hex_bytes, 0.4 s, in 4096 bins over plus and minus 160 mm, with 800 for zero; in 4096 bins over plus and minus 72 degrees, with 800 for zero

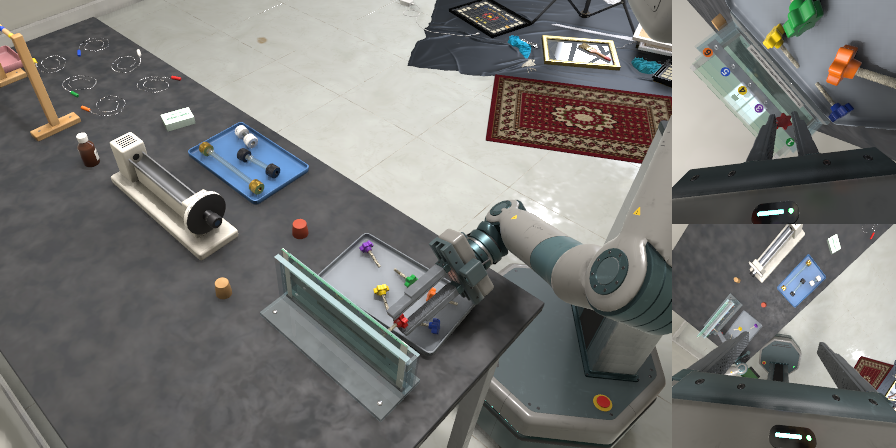R -48 305 969, 0 100 0, 12 0 99, 128. L 100 812 566, -77 31 -56, 52 82 -26, 29. Camera 888, -1 72 70, 100 1 0

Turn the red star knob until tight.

7FF7FE8008008008000007FD80A7FF7F4801D15C91
